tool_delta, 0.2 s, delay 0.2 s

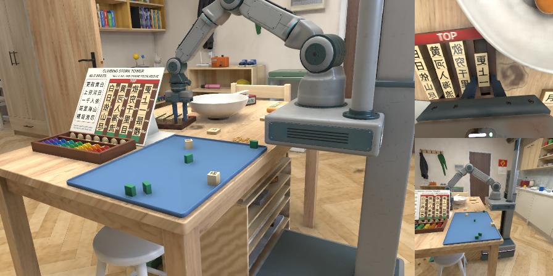R -131 297 1340, 0 100 1, 94 1 -33, 33. Base. Camera 334, -1 28 96, 100 5 0

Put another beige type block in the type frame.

R500500494500500500505 B500500500
